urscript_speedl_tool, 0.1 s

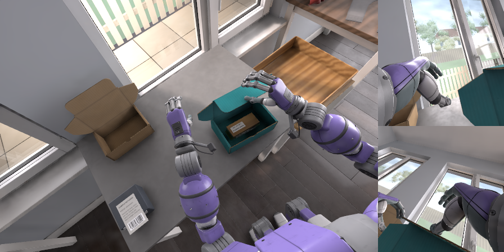R 115 525 378, -87 23 44, -20 -97 10, 57, tips 17 5 124, 21 76 126, 4 76 125, -13 77 121. L -103 600 371, 4 58 81, 41 73 -55, 65, tips 15 -7 125, 21 -87 125, 4 -87 125, -13 -87 121. Base. Camera 795, -13 89 44, 99 14 0

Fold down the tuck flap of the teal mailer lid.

speedl(in_tool([-0.008, -0.066, 0.024, 0.12, 0.01, 0.06]), a=5) # right
rq_move(100) # right
set_thumb([-0.001, 0.023, 0.005]) # right
set_index([0.000, 0.000, 0.000]) # right
set_middle([0.000, 0.000, 0.000]) # right
set_ring([0.000, 0.000, 0.000]) # right
speedl(in_tool([0.000, 0.000, 0.000, 0.00, 0.00, 0.00]), a=5) # left
rq_move(82) # left
set_thumb([0.000, 0.000, 0.000]) # left
set_index([0.000, 0.000, 0.000]) # left
set_middle([0.000, 0.000, 0.000]) # left
set_ring([0.000, 0.000, 0.000]) # left
set_base([0.000, 0.000, 0.00])
